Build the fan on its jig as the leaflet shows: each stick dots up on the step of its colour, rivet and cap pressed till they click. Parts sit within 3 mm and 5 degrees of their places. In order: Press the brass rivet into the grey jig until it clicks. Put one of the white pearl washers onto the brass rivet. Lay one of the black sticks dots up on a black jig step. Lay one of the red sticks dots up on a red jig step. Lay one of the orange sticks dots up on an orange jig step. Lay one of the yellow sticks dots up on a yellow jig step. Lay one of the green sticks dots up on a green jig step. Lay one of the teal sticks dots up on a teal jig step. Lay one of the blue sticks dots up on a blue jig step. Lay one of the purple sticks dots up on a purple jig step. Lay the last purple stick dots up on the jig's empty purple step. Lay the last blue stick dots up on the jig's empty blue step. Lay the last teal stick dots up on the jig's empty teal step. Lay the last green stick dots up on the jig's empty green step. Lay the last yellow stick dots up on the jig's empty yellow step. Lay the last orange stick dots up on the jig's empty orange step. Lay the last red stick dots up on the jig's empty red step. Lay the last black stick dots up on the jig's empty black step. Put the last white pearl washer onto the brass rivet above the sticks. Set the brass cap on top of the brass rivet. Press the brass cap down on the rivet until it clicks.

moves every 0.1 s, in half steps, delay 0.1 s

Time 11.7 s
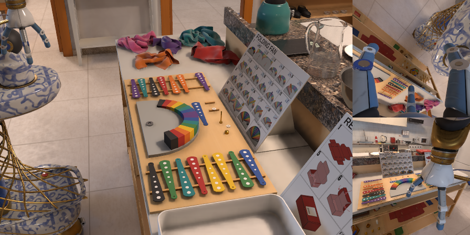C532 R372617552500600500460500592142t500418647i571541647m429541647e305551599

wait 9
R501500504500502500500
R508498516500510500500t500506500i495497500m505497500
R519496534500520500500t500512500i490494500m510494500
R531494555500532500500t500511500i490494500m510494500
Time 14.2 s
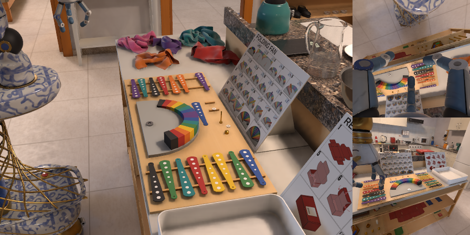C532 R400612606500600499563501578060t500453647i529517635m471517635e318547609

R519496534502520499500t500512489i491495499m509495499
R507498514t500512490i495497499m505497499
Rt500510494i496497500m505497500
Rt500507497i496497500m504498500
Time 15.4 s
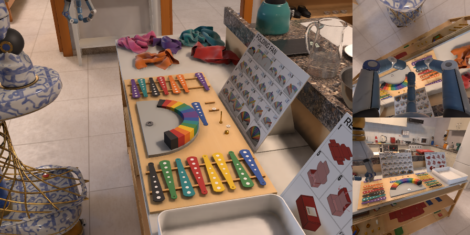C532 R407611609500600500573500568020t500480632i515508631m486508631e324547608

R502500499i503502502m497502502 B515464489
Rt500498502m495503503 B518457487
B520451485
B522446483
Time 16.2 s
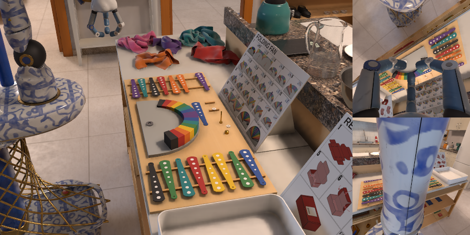C532 R439611568500600500579500561022t500481632i516510632m484509633e355547576

B526437481
B525439481
B524442482
B522447484
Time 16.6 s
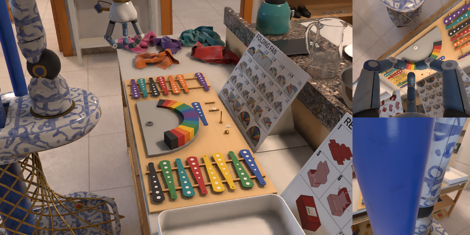C532 R458611539500600500582500557022t500481632i516510632m484509633e374547553

B520453486
B517459487
B514465489
B511473492
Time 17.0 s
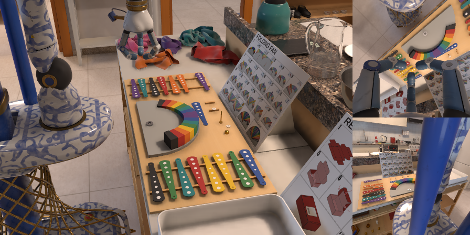C532 R470611518500600500585500553022t500481632i516510632m484509633e388547534

B508482495
B504491497
hold
hold
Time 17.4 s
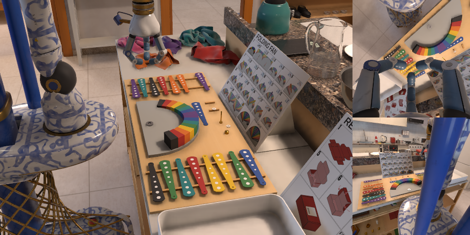C532 R474611511500600500585500552022t500481632i516510632m484509633e394547526

hold
hold
hold
R517516511500504500500t500502500i499499500m502499500
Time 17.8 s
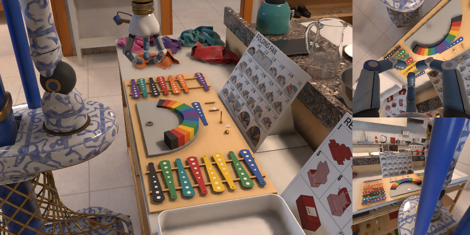C532 R474611511500600500585500552022t500481632i516510632m484509633e394547526

R539538524500510500500t500503499i497498498m503498498
R564560536500514500500t500502500i499499500m501499500
R581576545500518500500t500502499i497498498m503498498
R587584551499522498500t500499501i501501501m499500501
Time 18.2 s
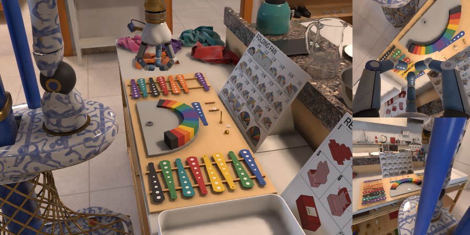C532 R484621517499600500589501545018t500483632i515508632m486508632e402547526

R590586554499522498500t500500501i500500501
R590586554501522497500m499501501
R590586554501522497500
R590588554500522496500
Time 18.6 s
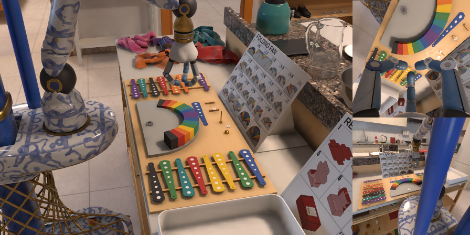C532 R503640529498600500596502529018t500483633i514508633m485508632e424550528

R592588553500522496500
R592586553500522496500
R590586554499520496500
R581582547499518498500
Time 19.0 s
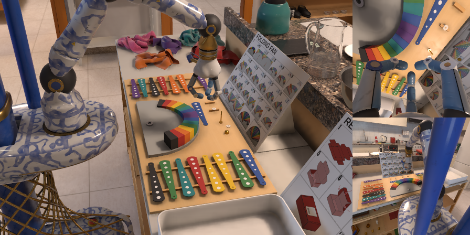C532 R523659541499600500599501513018t500483633i514508633m485508632e447561533

R568572539501516497500
R543548524500510496500
R519526512500504496500
hold
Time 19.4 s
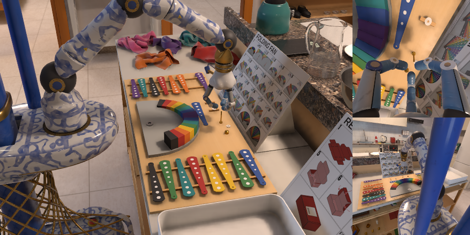C532 R535672549499600499600501503018t500483633i514508633m485508632e463574538

R502502499
hold
R500500500
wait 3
R501510502
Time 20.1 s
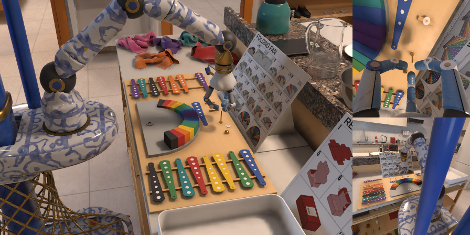C532 R536673549500600500600500503018t500483633i514508633m485508632e463575538

R502522506
R502538506
R501548502
R498548501
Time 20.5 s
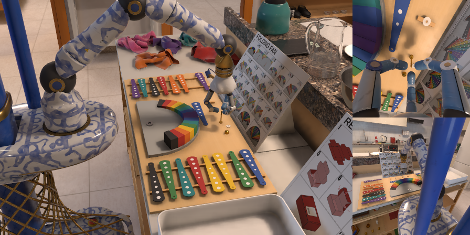C532 R536678550500600500600500503018t500483633i514508633m485508632e465577539

R500538500
R500526500
R500514500
hold
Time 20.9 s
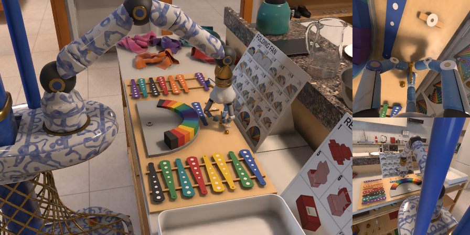C532 R536687550500600500600500503018t500483633i514508633m485508632e468581539

hold
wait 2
Rt500503500i498499500m502499500
Rt500505500i496498500m504498500
Rt500505500i496498500
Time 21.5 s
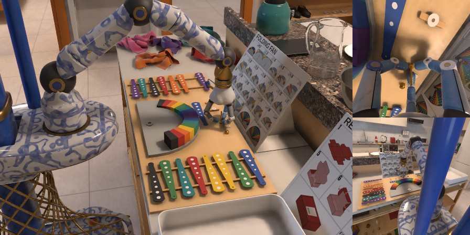C532 R536687550500600500600500503015t500485633i514508633m486508632e468581539

Rt500505500i496498500m504498500
Rt500505500i496497500m504497500
Rt500505500i496497500m504497500
Rt500505500i495497500m504497500
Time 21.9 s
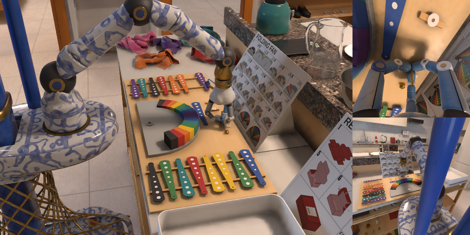C532 R536687550500600500600500503004t500491633i509505633m491505633e468581539

Rt500500499i499500500m502499500
Rt500502498i497499497m503499498
Rt500504496i495497495m505498495
R500498500t500504497m504498496
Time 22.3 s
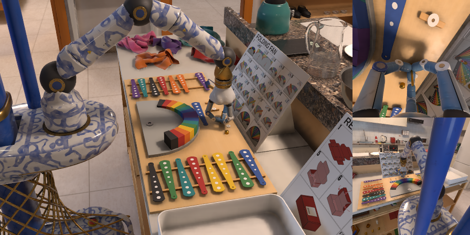C532 R536687550500600500600500503001t500492633i508504633m492504633e468581539

R496484500
R487466499500496500500t500503498
R463446497500486500500
R434434495500476500500
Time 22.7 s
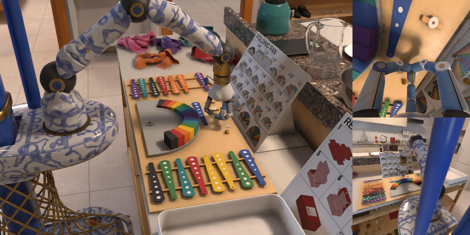C532 R534682549500600500600500506000t500493632i507504632m493504632e466578539

R403448491501464502500
R379472490501452502500
R368490489501448502500
R362498489499448503500
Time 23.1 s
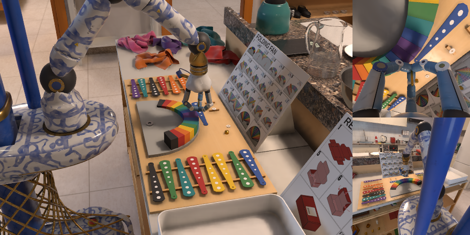C532 R511673547501600501594499535000t500493632i507504632m493504632e450563535

R359502488499446503500
R364506489499448503500
R383520488500454504500
R405534492500462504500
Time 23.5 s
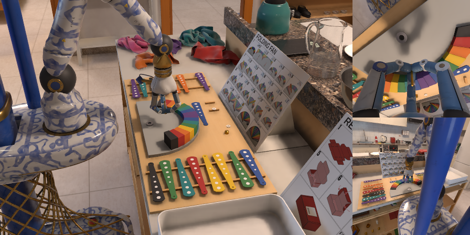C532 R482674545502600500573499568000t500493632i507504632m493504632e430552531

R443532496501478502500
R471522498501490502500
R491510499
hold
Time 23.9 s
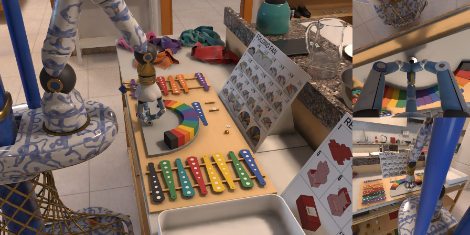C532 R471680544500600500562500578000t500493632i507504632m493504632e426551531

hold
hold
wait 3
R500506500
R498512501
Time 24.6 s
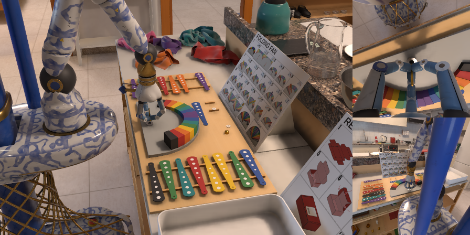C532 R471680544500600500562500578000t500493632i507504632m493504632e427551531

R499514503
R500512500
R500508500
R500506500
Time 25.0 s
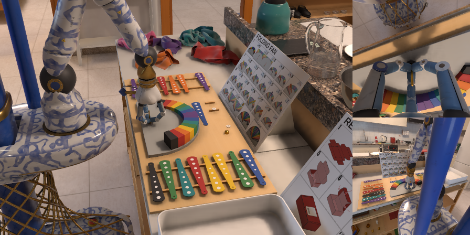C532 R471683544500600500562500578000t500493632i507504632m493504632e429552531

hold
hold
Rm502498498
hold
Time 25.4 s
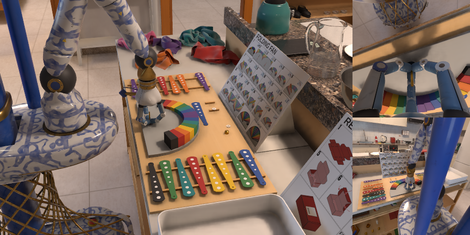C532 R471684544500600500562500578000t500493632i507504632m493504632e430552531

hold
hold
R500502500t500504498i495496496m504498498
R500506500
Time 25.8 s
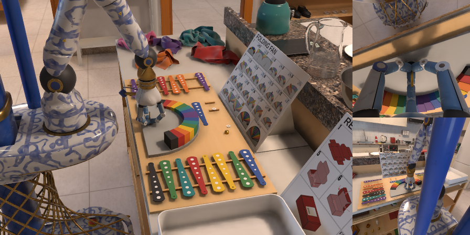C532 R471684544500600500562500578000t500493632i507504632m492504632e430552531

R500510500
R500512500i495497497
R502514499
hold
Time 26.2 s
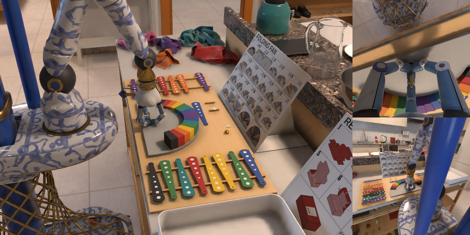C532 R471685544500600500562500578000t500493631i507503631m493504631e431552531

R503506501i495498498m504498498
R503500501
R503494501
R502488499
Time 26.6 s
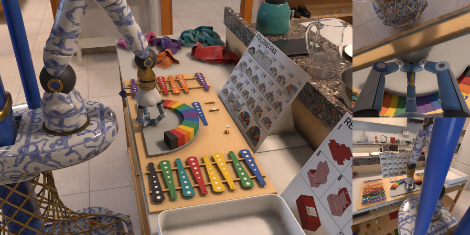C532 R471685544500600500562500578000t500493632i507504632m493504632e431552531

R502486499t500504497i495497496
R500488500i494497495
R500492500
hold
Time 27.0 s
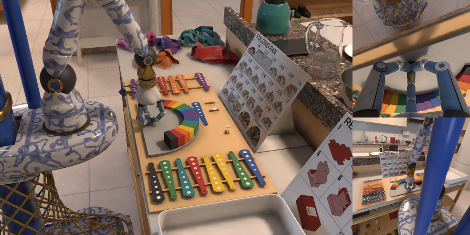C532 R471683544500600500562500578000t500493633i508504633m493504632e429552531

hold
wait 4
R500482500t500502498i497498497m502499498
R503468501t500501500i499500500m501500500
R504454500500502500500t500499500i501501500m499501500
